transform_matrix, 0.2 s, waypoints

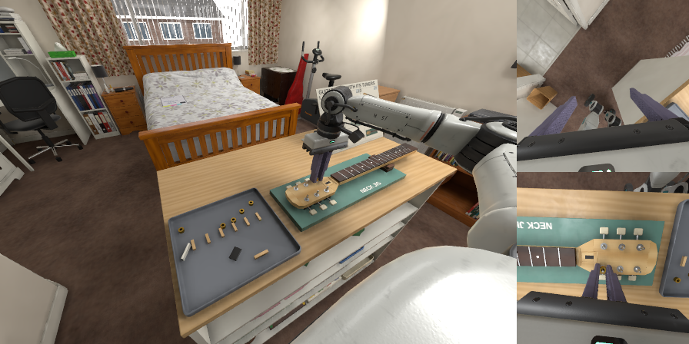R 433 -471 67, 0 0 -100, 20 98 0, 15. L 439 322 202, 0 0 -100, 74 -68 0, 128. Base. Camera 142 -46 467, 66 -42 -62, -54 -84 0
right matrix: -0.981 0.195 0.000 0.433 0.195 0.981 -0.002 -0.471 0.000 -0.002 -1.000 0.067; gripper: 0.015
left matrix: 0.676 0.737 -0.004 0.439 0.737 -0.676 -0.001 0.322 -0.004 -0.002 -1.000 0.202; gripper: 0.128
base: 0.000 0.000 0.000

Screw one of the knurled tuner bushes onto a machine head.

right matrix: -0.410 0.912 0.003 0.433 0.912 0.410 0.001 -0.471 0.000 0.003 -1.000 0.065; gripper: 0.000
left matrix: 0.680 0.733 0.000 0.439 0.733 -0.680 0.000 0.322 0.000 0.000 -1.000 0.202
